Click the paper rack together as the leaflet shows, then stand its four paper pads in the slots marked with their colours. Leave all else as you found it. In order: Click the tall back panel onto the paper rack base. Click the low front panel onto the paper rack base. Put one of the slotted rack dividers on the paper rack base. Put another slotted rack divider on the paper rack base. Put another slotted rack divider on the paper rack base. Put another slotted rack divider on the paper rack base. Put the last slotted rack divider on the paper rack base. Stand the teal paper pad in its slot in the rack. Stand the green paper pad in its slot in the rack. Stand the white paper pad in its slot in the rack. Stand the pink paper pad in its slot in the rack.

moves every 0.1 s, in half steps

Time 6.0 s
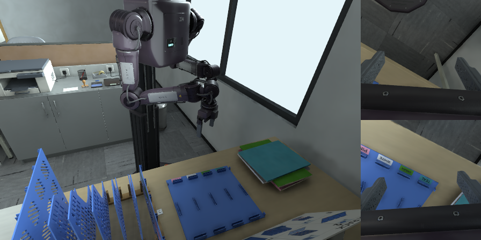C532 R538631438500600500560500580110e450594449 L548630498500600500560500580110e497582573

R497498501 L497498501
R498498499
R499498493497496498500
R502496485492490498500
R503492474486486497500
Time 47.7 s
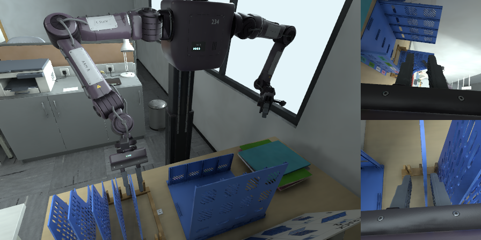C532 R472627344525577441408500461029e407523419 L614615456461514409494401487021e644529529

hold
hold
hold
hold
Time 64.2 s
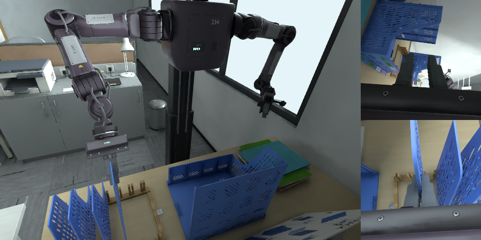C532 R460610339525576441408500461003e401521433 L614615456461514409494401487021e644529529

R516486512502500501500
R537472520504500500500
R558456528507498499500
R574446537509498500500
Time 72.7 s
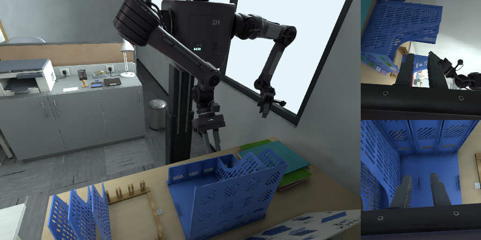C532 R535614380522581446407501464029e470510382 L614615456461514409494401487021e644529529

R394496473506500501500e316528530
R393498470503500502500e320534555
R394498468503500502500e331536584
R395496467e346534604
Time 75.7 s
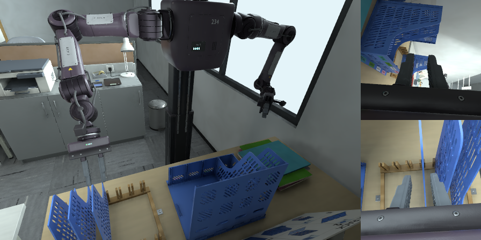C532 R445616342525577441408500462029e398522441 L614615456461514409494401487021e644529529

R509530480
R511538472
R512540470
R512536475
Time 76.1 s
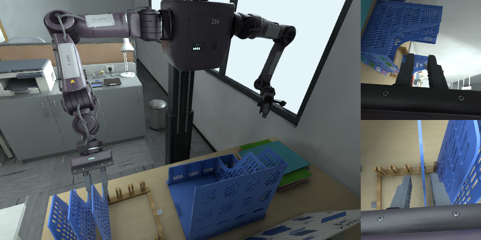C532 R447623337525577441408500462029e402522429 L614615456461514409494401487021e644529529

R509524484
R503510495
hold
hold
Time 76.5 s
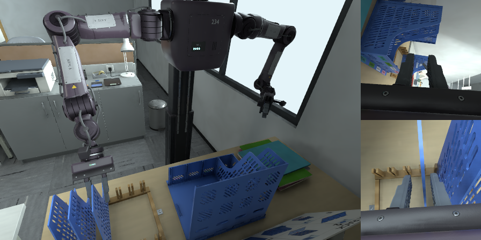C532 R449627334525577441408500462029e404522424 L614615456461514409494401487021e644529529

R501498503498500499472
hold
R501498503500500500500
hold
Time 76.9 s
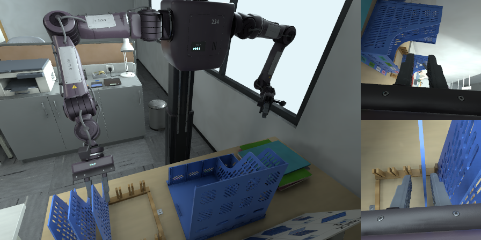C532 R449627334525576440408500462029e404522424 L614615456461514409494401487021e644529529

R499498502
hold
hold
hold
R501490503
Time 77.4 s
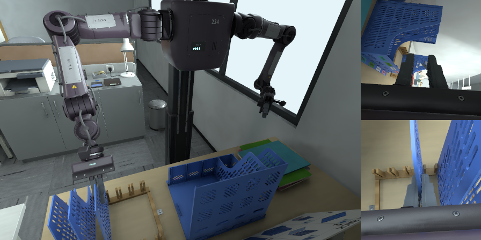C532 R449627334525576440408500462003e404522424 L614615456461514409494401487021e644529529

R501472503
R499452502
R499440502
R499438502
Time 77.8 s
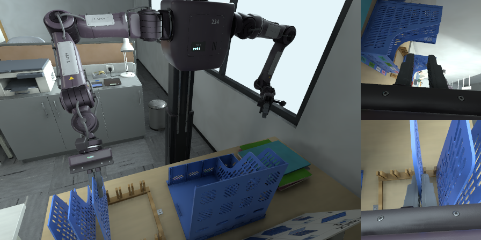C532 R449618334525576441408500462003e401521431 L614615456461514409494401487021e644529529

R499446502
R499466502e494494510
R500484500
hold
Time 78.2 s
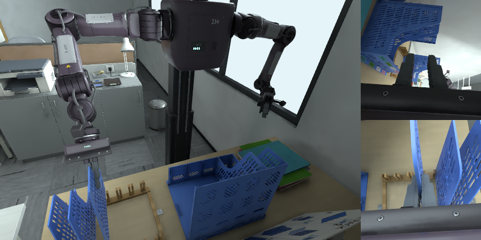C532 R448610334525577441408500462003e400520434 L614615456461514409494401487021e644529529

hold
hold
R515486511
R533472519503500499500
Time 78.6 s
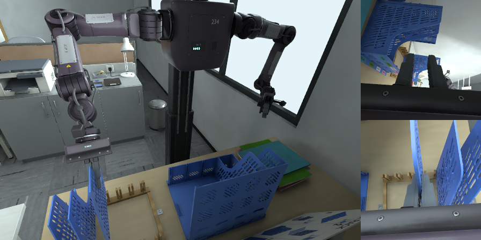C532 R449610334525576441408500462003e400520435 L614615456461514409494401487021e644529529

R554458526507500499500
R570446530508498498500
R578440532506498497500
R577440534505498498500
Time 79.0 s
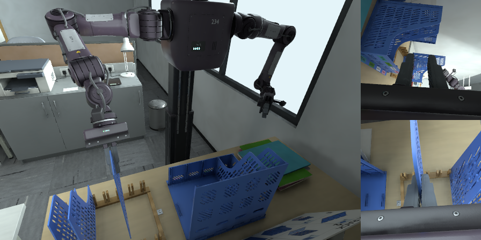C532 R464598340527579445408504461003e400520435 L614615456461514409494401487021e644529529

R576440536507498499500
R577440534507498499500
R577440534505500498500
R576440536505500498500
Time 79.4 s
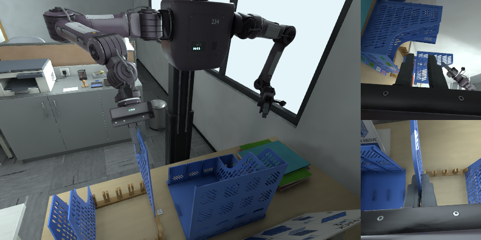C532 R481585348528581449408506460003e402519428 L614615456461514409494401487021e644529529

R576440536
R576440536504500497500
R576440536
R576440536503500499500
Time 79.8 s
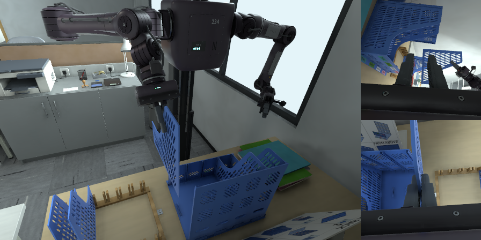C532 R498572355529582451408508461003e409517415 L614615456461514409494401487021e644529529

R576442536e561462428
R576444536502500501500e568450432
R576442536e577436440
R578444537499502502500e583418450
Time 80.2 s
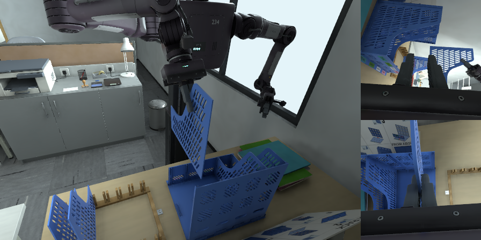C532 R516560363528583452408508461003e423506400 L614615456461514409494401487021e644529529

R580448533496504503500e594402463
R582452530494504503500e602392481
R584460526490506501500e611392498
R584470522487506502500e617400513
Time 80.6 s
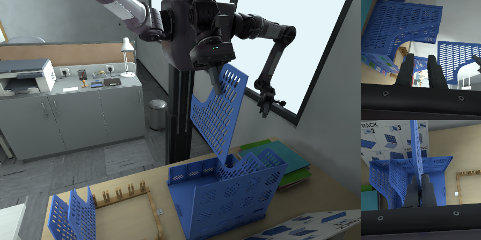C532 R534550369524581447407505464003e446483396 L615615456461514409494401487021e644529529

R574486511487504502500e606418523
R556498502488504500500e592438528
R534512496491502500500e566462521
R516522493496500500500e543490506
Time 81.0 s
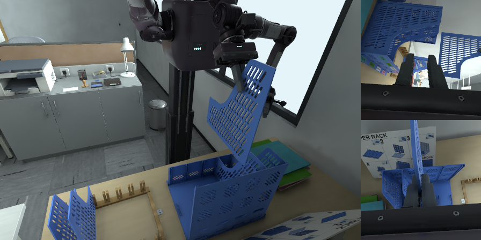C532 R547549370521577440406500467003e465469401 L615615456461514409494401487021e644529529

R503516495
R497506498500500500500
hold
hold
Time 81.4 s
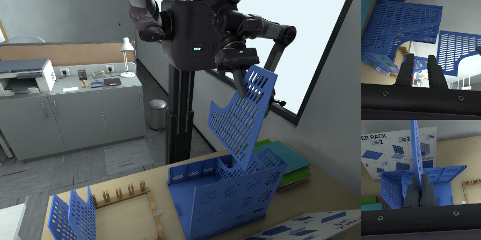C532 R549552368521577439406500467003e467469400 L614615456461514409494401487021e644529529

hold
hold
R495498502
hold
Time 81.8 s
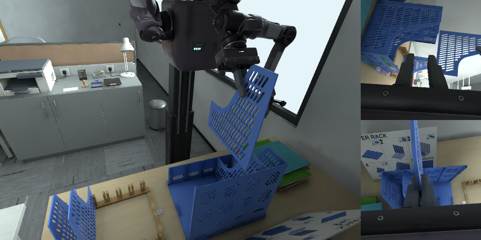C532 R549552369521577439406500467003e468469400 L615615456461514409494401487021e644529529

hold
hold
hold
R496506503
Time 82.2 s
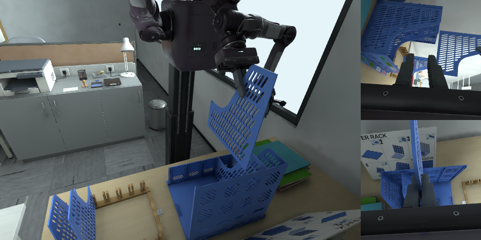C532 R549552369521577439406500467003e467469400 L615615456461514409494401487021e644529529

R496518503
R495530502500502500500
R496542500
R497562501
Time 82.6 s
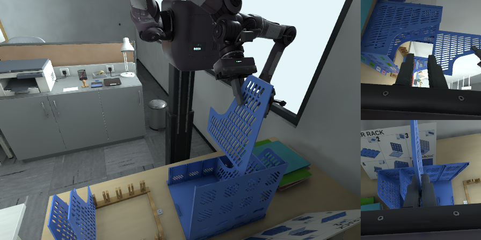C532 R549560368521576439405500468003e470471398 L615615456461514409494401487021e644529529

R497578501
R497586501e539536476
R497588501e539538476
R497588501e539546476
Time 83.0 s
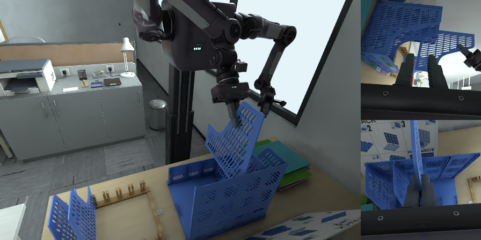C532 R549580368520577439405500468003e478479393 L615615456461514409494401487021e644529529

R496586500e536550477
R496582500e534552480
R497574501498500499500e522558478
R497554501e505558478
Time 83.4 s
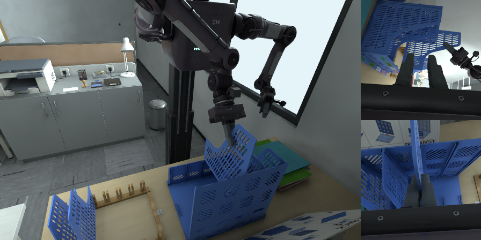C532 R549597368521576439405500468003e484491388 L615615456461514409494401487021e644529529

R498536499e500542484
R498526499e499528490
R497520501e499526493
R497510501
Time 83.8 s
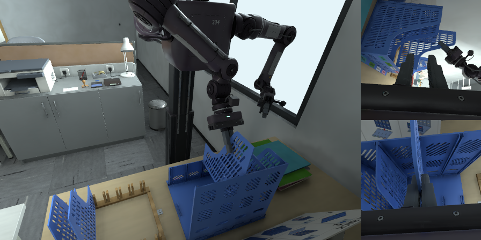C532 R549603368521576439405500468003e484499385 L615615456461514409494401487021e644529529

R497502501
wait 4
R497498498
hold
R496498500498500499500
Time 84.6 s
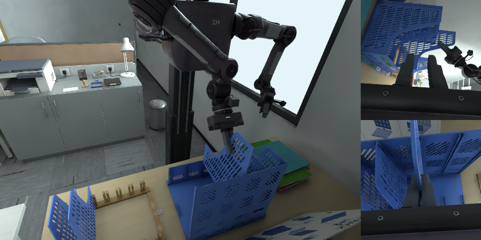C532 R549603368521576439405500468003e484500385 L615615456461514409494401487021e644529529

hold
hold
R498520499e499528493
R498546499e500552488
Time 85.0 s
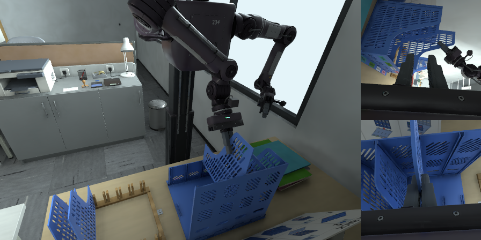C532 R549605368521576439405500468003e483502384 L615615456461514409494401487021e644529529

R498568499e498574487
R498580499e496582491
R497580501e491580492
R497570501e493564496
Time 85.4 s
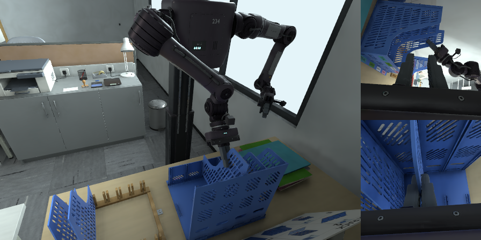C532 R549621368521576439405500468003e482518382 L615615456461514409494401487021e644529529

R497550501e498544499
R497530501500498500522e499528502
R497512501e496514500
R497506501e500506500
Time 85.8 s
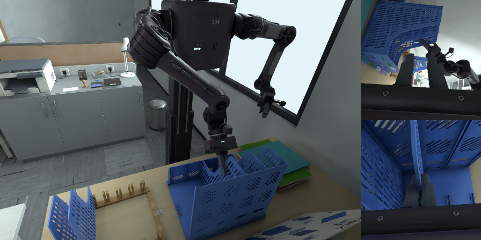C532 R549629368521576439406500467006e481525382 L615615457461514409494401487021e644529529

hold
hold
hold
hold
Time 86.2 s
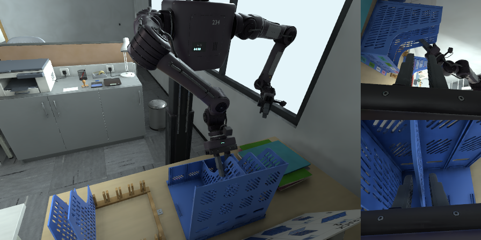C532 R549630367521576439406500467025e481525382 L615615456461514409494401487021e644529529

hold
hold
hold
R492482514
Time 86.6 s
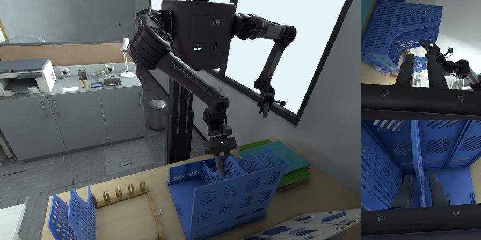C532 R549630368521576439406500467025e481525382 L615615456461514409494401487021e644529529

R489464528
R485450540
R480446544500500500504
R472454537
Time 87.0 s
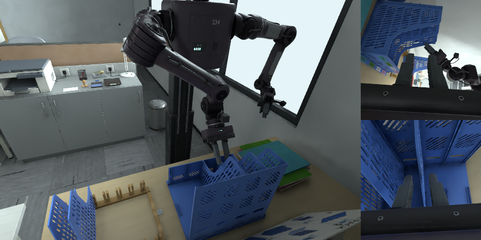C532 R546620375522576439406500467025e478523382 L615615456461514409494401487021e644529529

R462468522502500501500
R446482506503500502500
R426490493505500503500e428468501
R409494486507498504500e398464510
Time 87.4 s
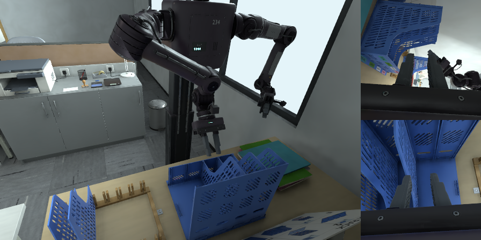C532 R535615377521578441406500467029e467519381 L615615456461514409495401487021e644529529

R401494481508498502500e358482524
R397496479506498501500e335504550
R396494476505500503500e335522570
R397496475e345530592
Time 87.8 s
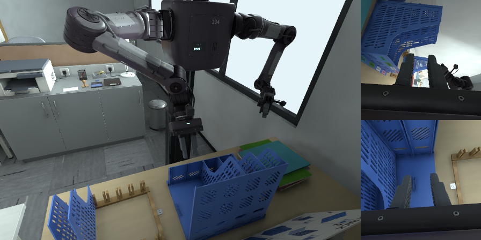C532 R513614373519581445406499466029e434518392 L614615456461514409494401487021e644529529

R399498471503498502500e367520607
R398498468502498501500e389510612
R399496467e415506611
R399498467
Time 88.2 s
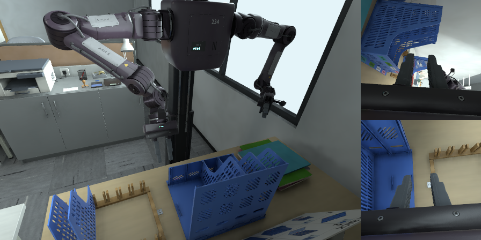C532 R494614367519582447406499465029e409521416 L614615456461514409494401487021e644530529

R399498467
R400498465497500501500
R401500463496500500500
R404500462497498498500
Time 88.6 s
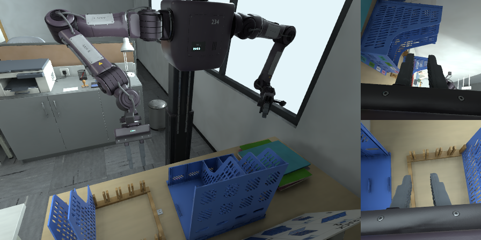C532 R472613359519582445406499465029e400521435 L614615456461514409494401487021e644529529

R405500461497498498500
R404500458497498498500
R406502454495498497500e495502525
R410502452493498496500
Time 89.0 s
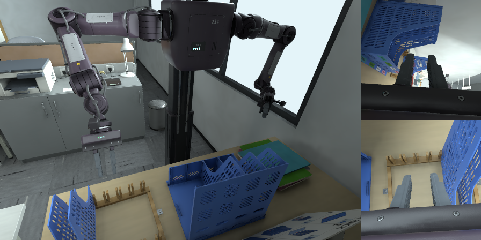C532 R449614348522579443407499463029e398520443 L614615456461514409494401487021e644530529

R417504451495498497500
R434502458495498497500
R453502469497498498500
R476500486
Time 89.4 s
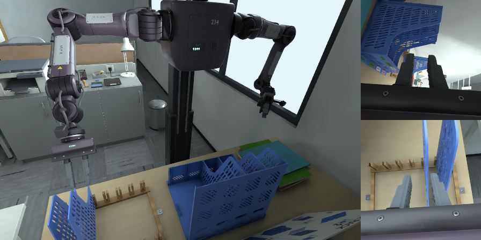C532 R434615339525577441408500462029e398520441 L614615456461514409494401487021e644529529

hold
hold
R501498503
R500500500
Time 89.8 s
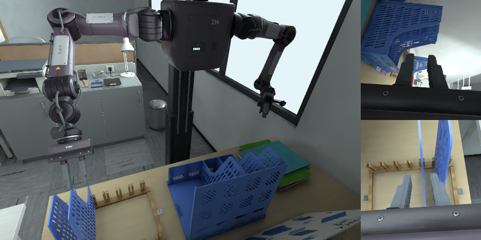C532 R433615338524577441408500462029e398520441 L614615456461514409494401487021e644529529

R504512493498500499500
R511524485
R514534476
R514540471
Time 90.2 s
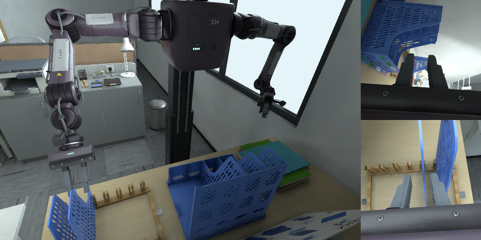C532 R434618336525576440408500462029e400521434 L614615456461514409494401487021e644529529

R514538471
R511530476
R506516490
hold
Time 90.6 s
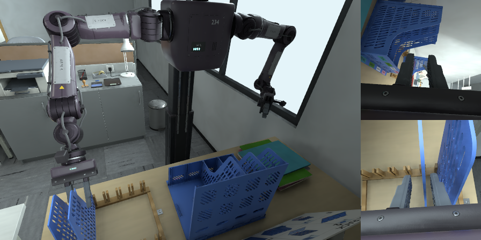C532 R437627329525577441408500462029e404522425 L614615456461514409494401487021e644529529

R498498503
R498498503500500500472
hold
hold
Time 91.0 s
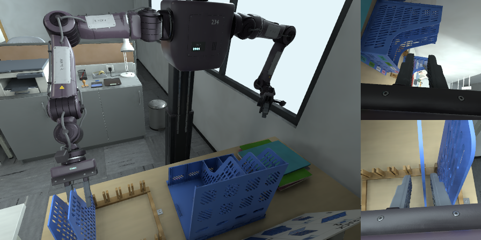C532 R437627330525577441408500462029e404522425 L614615456461514409494401487021e644529529

hold
hold
hold
R501494503
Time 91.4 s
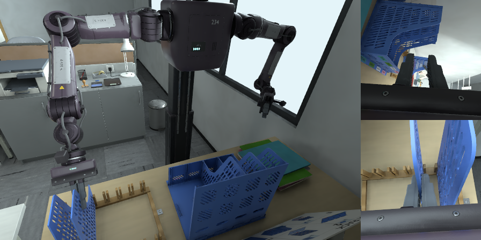C532 R437627329525577441408500462003e404522425 L614615456461514409494401487021e644529529

R501480503
R499462502
R499446502
R501438503
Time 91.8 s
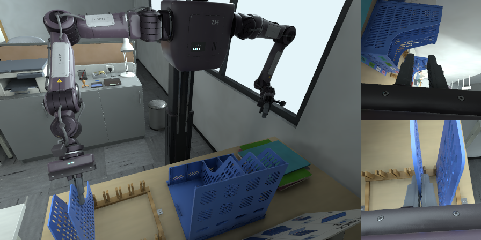C532 R437621329525577441408500462003e402521430 L614615456461514409494401487021e644529529

R501442503
R501454503
R502474501
hold
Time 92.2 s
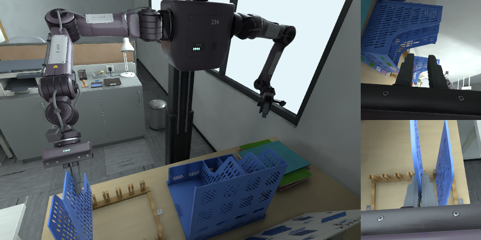C532 R437610330525577441408500462003e400520434 L614615456461514409494401487021e644529529

hold
hold
hold
hold
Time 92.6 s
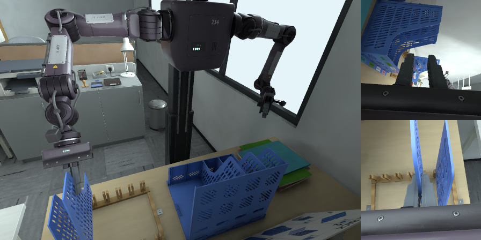C532 R437610329525577441408500462003e400520434 L614615456461514409494401487021e644529529

R502496505
hold
R503498504
hold
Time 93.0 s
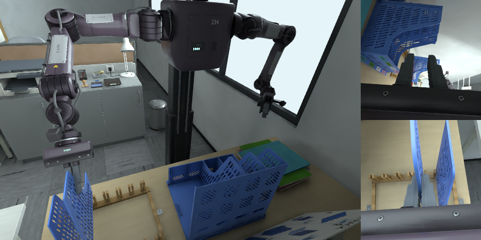C532 R437610330525577441408500462003e400520435 L614615456461514409494401487021e644529529

hold
hold
R517486510
R539472520
R559458530497500501500
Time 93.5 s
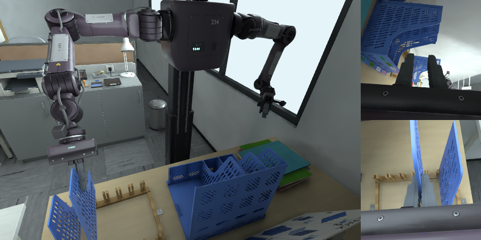C532 R442608332525577441408500462003e399520436 L614615456461514409494401487021e644529529

R575448537
R583444540499500502500
R586444539
R586444539e501506494
